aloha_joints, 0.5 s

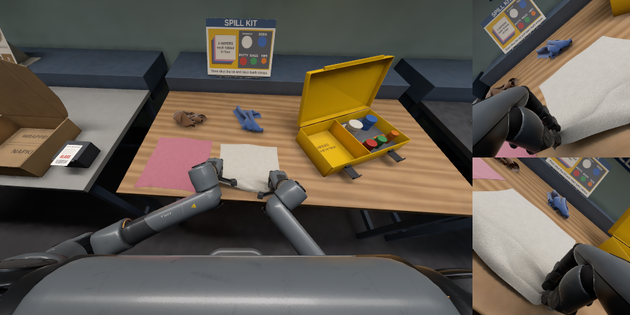R joints -19 22 -35 121 -18 -64 44, 414 -155 17, 2 0 -100, 100 -6 2, 0, tips 16 36 124, 24 51 125, 6 50 124, -14 42 56. L joints 10 38 -56 123 -5 -78 65, 442 75 62, 0 1 -100, -100 5 0, 0, tips 17 -38 124, 24 -52 125, 6 -51 125, -14 -43 56. Torso joints 716. Base. Head 0 55. Camera 121 0 660, 57 0 -82, 0 -100 0
[0.178, 0.657, -0.985, 2.144, -0.085, -1.362, 1.137, 0.00, 0.017, -0.038, 0.124, 0.024, -0.052, 0.125, 0.006, -0.051, 0.125, -0.014, -0.043, 0.056, -0.335, 0.377, -0.607, 2.116, -0.320, -1.112, 0.760, 0.00, 0.016, 0.036, 0.124, 0.024, 0.051, 0.125, 0.006, 0.050, 0.124, -0.014, 0.042, 0.056, 0.716, 0.000, 0.000, 0.000, 0.001, 0.961]

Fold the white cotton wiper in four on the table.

[0.185, 0.656, -0.977, 2.149, -0.075, -1.371, 1.131, 0.00, 0.019, -0.057, 0.118, 0.023, -0.042, 0.121, 0.006, -0.044, 0.121, -0.013, -0.042, 0.057, -0.333, 0.379, -0.603, 2.146, -0.310, -1.143, 0.747, 0.00, 0.018, 0.053, 0.118, 0.023, 0.042, 0.122, 0.006, 0.045, 0.121, -0.013, 0.043, 0.056, 0.716, 0.000, 0.000, 0.000, 0.001, 0.961]
